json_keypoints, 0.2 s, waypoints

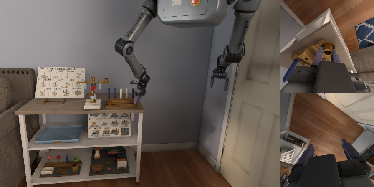R 533 -34 949, 0 0 -100, 0 -100 0, 94. L 162 475 796, -4 30 -95, -99 -14 -1, 30. Base. Camera -938 -453 1225, 75 61 -24, 64 -77 5
{"right": {"points": [533.3, -33.6, 1068.6, 533.3, 23.4, 948.6, 533.3, -90.6, 948.6]}, "left": {"points": [165.8, 439.3, 911.0, 136.9, 471.6, 796.3, 186.3, 478.5, 796.7]}, "base": [0.0, 0.0, 0.000]}

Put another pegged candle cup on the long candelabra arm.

{"right": {"points": [532.7, -33.1, 1069.3, 532.7, 23.9, 949.3, 532.7, -90.1, 949.3]}, "left": {"points": [136.4, 466.7, 931.7, 110.6, 494.5, 816.4, 146.0, 504.3, 816.6]}, "base": [0.4, -0.2, 0.000]}
